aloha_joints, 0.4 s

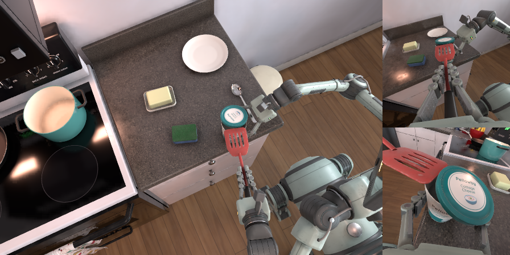R joints 78 -1 -62 92 -100 56 -3, 456 326 54, 0 88 -47, 100 0 0, 80. L joints 119 132 -54 135 -51 80 1, 282 382 146, 84 -29 -46, -30 -95 7, 8. Torso joints 233. Camera 155 551 1007, 36 -9 -93, -41 -91 -7
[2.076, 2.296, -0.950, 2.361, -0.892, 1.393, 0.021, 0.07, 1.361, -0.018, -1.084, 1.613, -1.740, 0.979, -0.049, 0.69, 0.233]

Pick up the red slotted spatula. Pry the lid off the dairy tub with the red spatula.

[2.077, 2.297, -0.951, 2.362, -0.892, 1.391, 0.020, 0.00, 1.358, -0.015, -1.085, 1.614, -1.739, 0.978, -0.052, 1.00, 0.234]
